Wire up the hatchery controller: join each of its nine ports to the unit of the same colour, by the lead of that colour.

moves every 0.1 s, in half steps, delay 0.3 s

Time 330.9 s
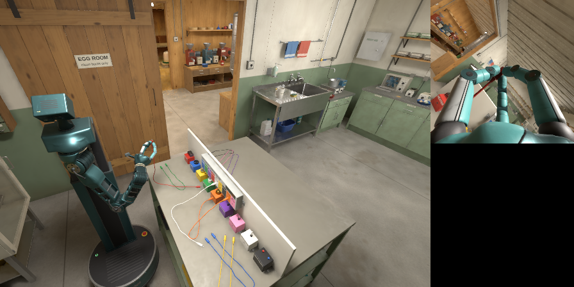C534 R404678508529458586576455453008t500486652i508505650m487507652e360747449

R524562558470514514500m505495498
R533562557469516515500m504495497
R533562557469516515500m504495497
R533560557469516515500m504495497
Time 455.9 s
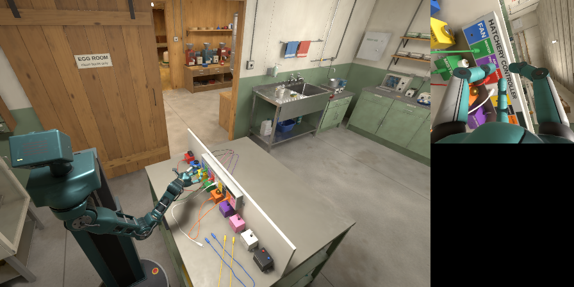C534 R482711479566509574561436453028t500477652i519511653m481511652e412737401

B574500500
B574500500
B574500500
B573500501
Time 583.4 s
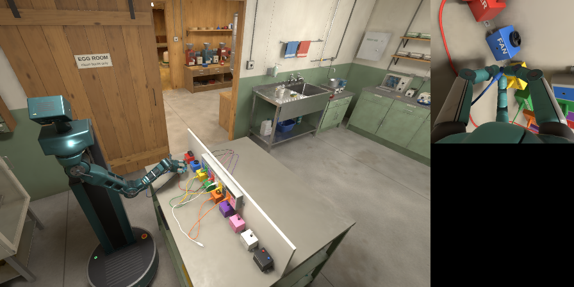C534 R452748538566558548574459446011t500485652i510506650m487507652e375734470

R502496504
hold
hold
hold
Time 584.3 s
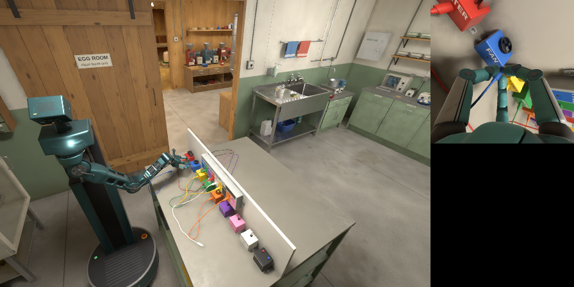C534 R456746543571558540567459438011t500485652i510506650m487507652e377732474

R524510512
R515508507
R507506504
R502508501
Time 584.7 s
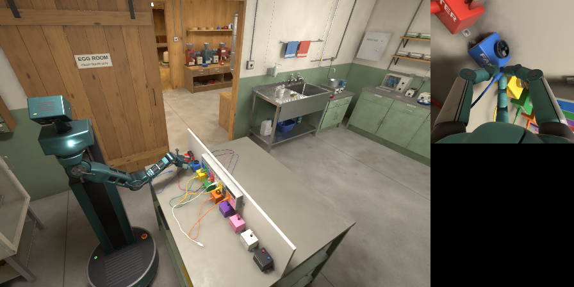C534 R462748546571558540567459438011t500485652i510506650m487508652e381727477

R500510500
R500510500
R500508500
hold
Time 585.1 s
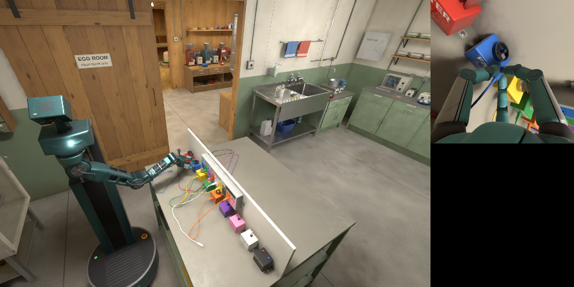C534 R464750547571558540567459438011t500485652i510506650m487508652e382727477

hold
hold
hold
R497508497t500501500m501499500
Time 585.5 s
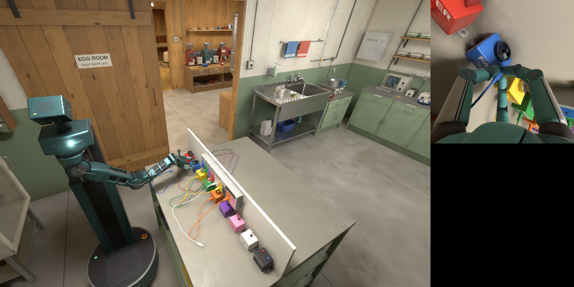C534 R464751547572557540567459438011t500486652i510506650m487508652e381727477

R493510496t500499500m499500500
R491512495t500498500i501501500m499501500
R491516495
R496510499
R496508499
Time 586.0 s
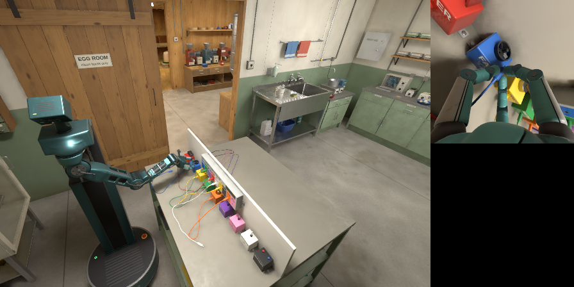C534 R463751546572557540567459438012t500485652i510506650m486508652e381728476

hold
Ri497498499
Ri496497498
Ri495497498
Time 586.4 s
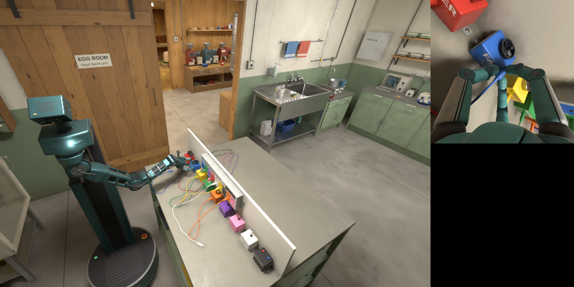C534 R462753546572557540567459438016t500484652i514508651m485508652e380729476

hold
hold
Ri496498498
Ri496498498
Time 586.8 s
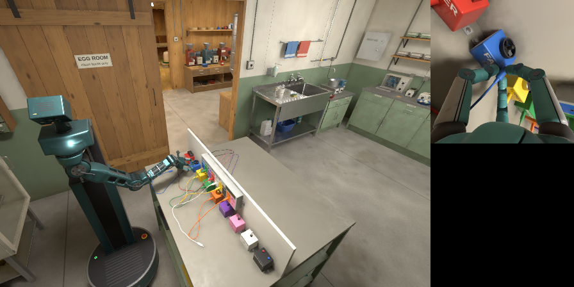C534 R462753546571557540567459438015t500484652i513507651m485508652e380729476

Rt500501500i502501501m502499500
R501502498t500504500i503502502m503498500
R501500498i504502502
Rt500504500m504498500
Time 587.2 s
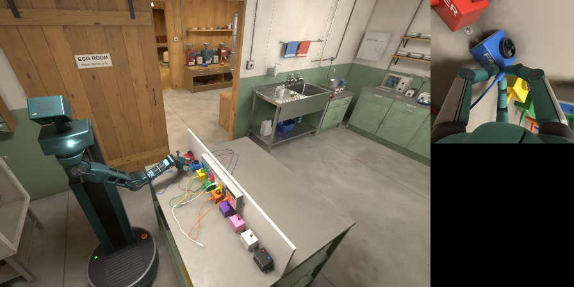C534 R462753546572557540567459438014t500484652i512507650m485508652e380729476

R502498501t500502499i496498499m504498498
R500496500t500507496i488493494m511494493
R497494500t500509494i485492492m514492491
R494492498t500509495
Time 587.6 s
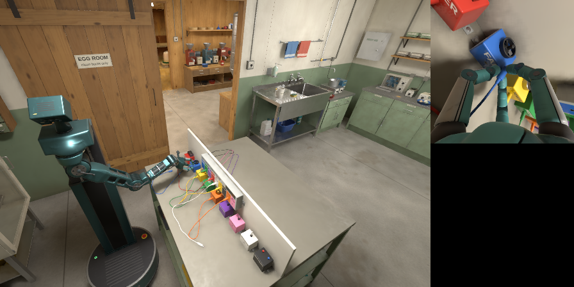C534 R462753546571558540567459438013t500487652i515509652m487507653e380729476

R491490495i489493493m512494493
R482488490
R473488485
R463492482
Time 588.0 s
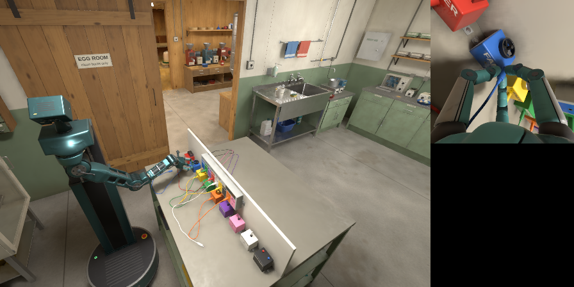C534 R461752545571558540567459438009t500488651i512507651m489506651e380729476

R460496479
R473500485
hold
hold
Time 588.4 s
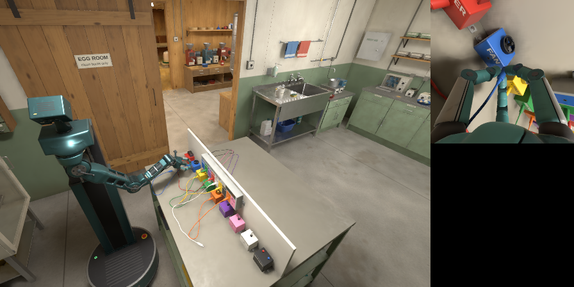C534 R455750542571558540567459438009t500488651i512507651m489506651e374734473

R500502500
hold
R499502502500500497500t500511494i486492491m515492491
R496518507505500488500t500518490i477487484m523487484
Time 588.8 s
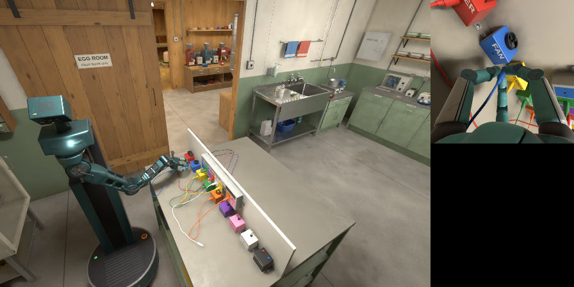C534 R453750541571558540567459438009t500488651i512507651m489506651e373735472

R491536513511500481500t500520488i475485481m526485481
R489546517514500478500t500522486i473484478m528484478
R487546518512500476500t500520488i475485481m526486481
R489544517512500476500
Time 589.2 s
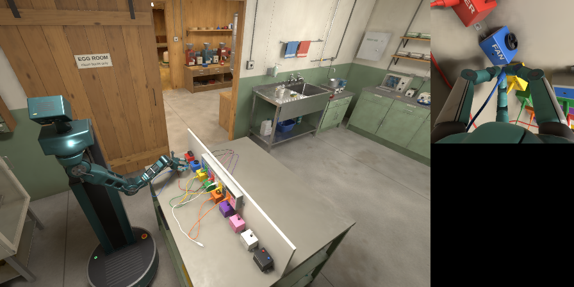C534 R452752542574553541565457437008t500489651i512507651m490506651e369738470

R490538512511500478500m525486481
R494522508
hold
R500500500501500498500
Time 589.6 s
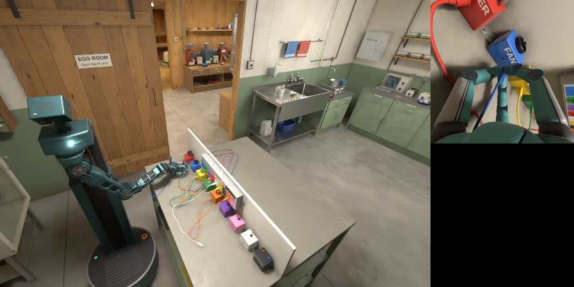C534 R450761546582536545558453433007t500489651i512507651m490506651e361743467

hold
hold
hold
R503500503
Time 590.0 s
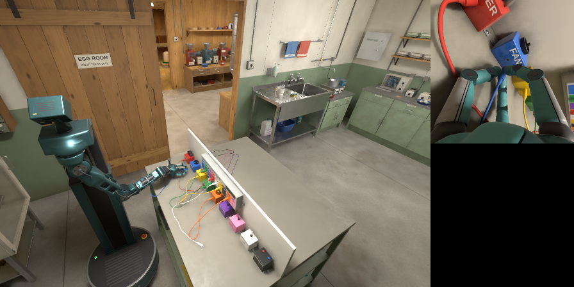C534 R450763546583531546556452432007t500489651i512507650m490506651e360743466

R507500504
R512498508500502503500
R515498510
R517500511499502502500
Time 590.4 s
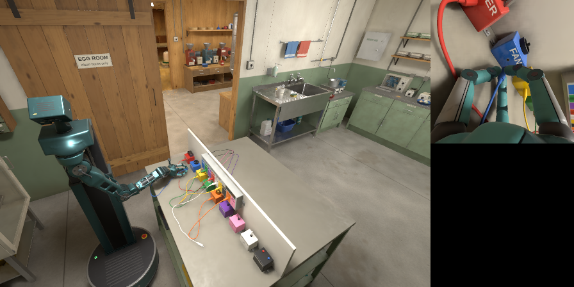C534 R450763547583531546556452432007t500489651i512507650m490506651e361743467

R516500509
R515498507i475485480m525486481
R513500506
R510500506
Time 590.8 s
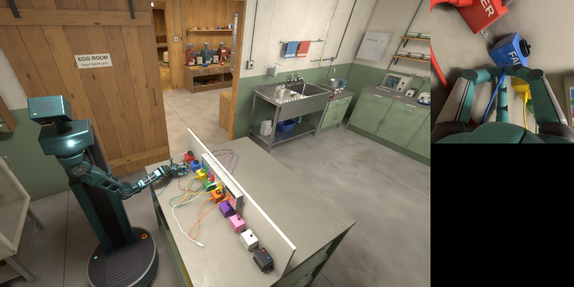C534 R454763549583532545555452432007t500489651i512507650m490506651e364741469

R509500505
R507500504
R507500504t500521486i473484478m527485479
Rt500524484i470482474m530483475
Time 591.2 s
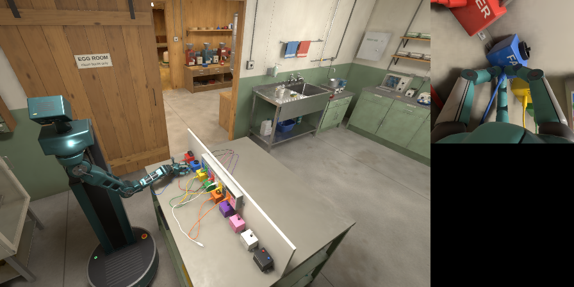C534 R456763550583533545555453431007t500489651i512507650m490506651e366740471

Rt500527481i467480470m533482471
Rt500528480i466479467m534481469
hold
Ri466479468
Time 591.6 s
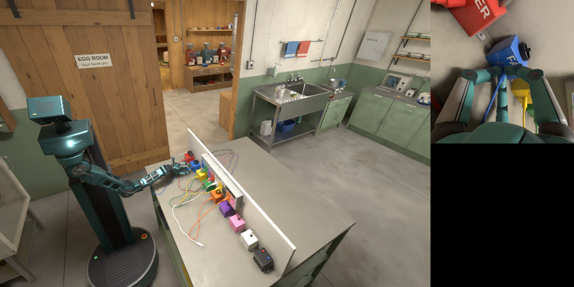C534 R456763550583533545555453432007t500490650i511507650m490506650e367739471

R507500504
R512500505
hold
hold
R509500505
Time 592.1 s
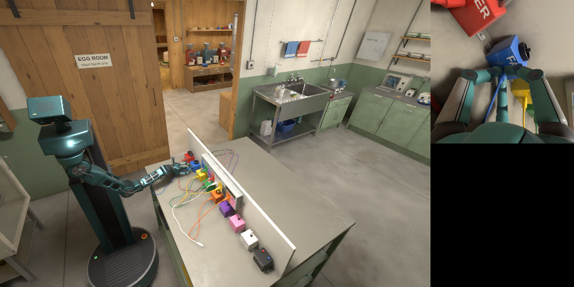C534 R457763550583533545555453432006t500490650i511507650m490506650e367739471

hold
hold
R512500505501500498500
R513502506502500494500
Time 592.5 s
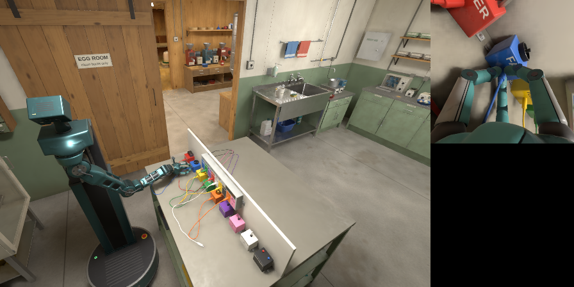C534 R457763550583533545555453432006t500490650i511507650m490506650e367739471

R515502507504500493500
R515500507502500494500t501527481i466479467m534482470
R518500507504500495500
R521500510502500494500
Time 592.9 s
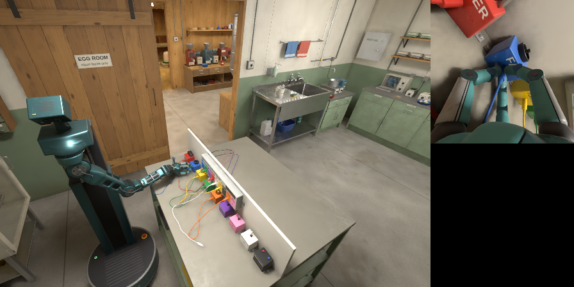C534 R458763551584530545554452431006t500490650i511507650m490506650e367739471

R522500511502500494500t500527480i466481469m534480468
R526500512502498494500
hold
hold
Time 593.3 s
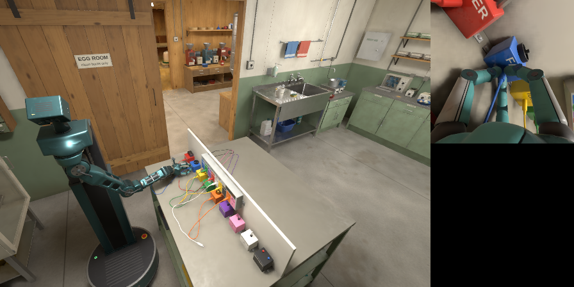C534 R458763551585526546553451430006t500490650i511506650m490506650e367739471

R524498512501502498500
hold
hold
R518498507
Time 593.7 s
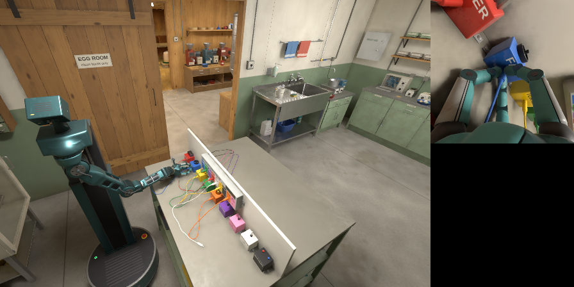C534 R458763551585524547553451430006t500490649i511506650m490505649e368739471

R510498503
R506498502
R502498501t500521487i473484479m527484479
Rt500508496i490494494m510494494
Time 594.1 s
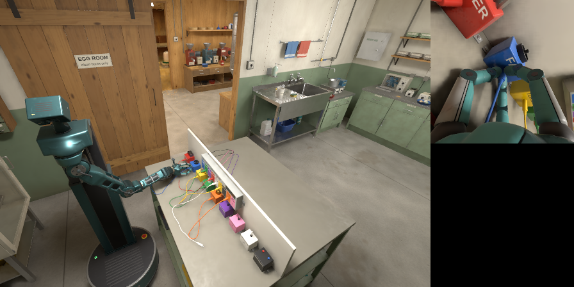C534 R458763551585524547552451430006t500490649i511507650m491505649e367739471

Rt500499500i501500500m501500500
Rm499500500
Rt500499499i501501499
Rt500499499m499500499
hold
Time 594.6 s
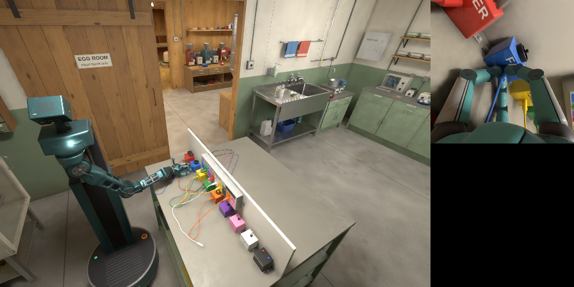C534 R458763551585524547552451430010t500488650i513507651m489506651e366740470

hold
Ri501501501
hold
hold
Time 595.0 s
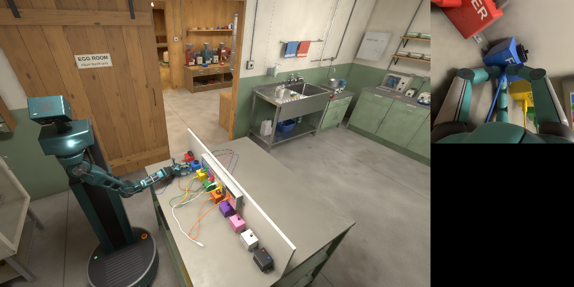C534 R458763551585524547552451430012t500486649i513508650m487507650e366739471

R497496497t500498501i503502501m499500500
R491492495t500497501i504502501
R484482491i502501500
R476472488t500499500i499500500
R469460484t500501499m500500499
R460456482499500504500t500499500i499500500m499501500
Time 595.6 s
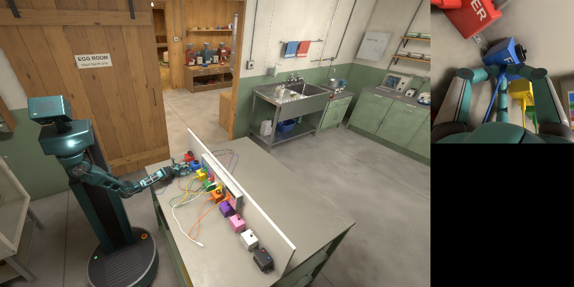C534 R456761550585524547552451430017t500484650i516509650m486508650e365741469

R444460479496504507500t500497501i502501501m497502501
R427472475494506513500t500495502i503502501m496502502
R410486470493508518500t500496502i503502502m496502502
R401494468490510521500t500497501
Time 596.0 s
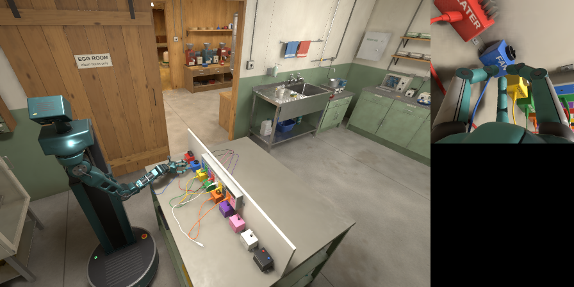C534 R448753546585527546553452430018t500483650i515509651m485509650e359744466

R395500466489512522500t500498501m498501501
R394502467491512523500i501500500
R400502470491512523500
R408502472490510521500
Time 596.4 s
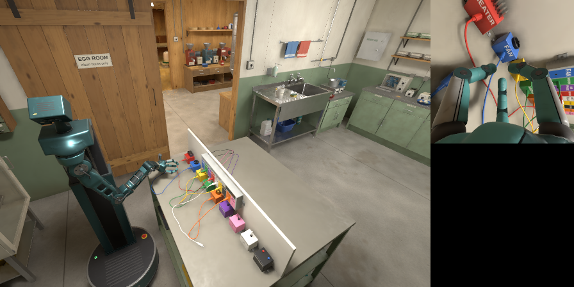C534 R427751539583542538555455429026t500479652i519511652m482511652e349748461

R430502477493508515500
R454502487495504512500
R478500495
hold
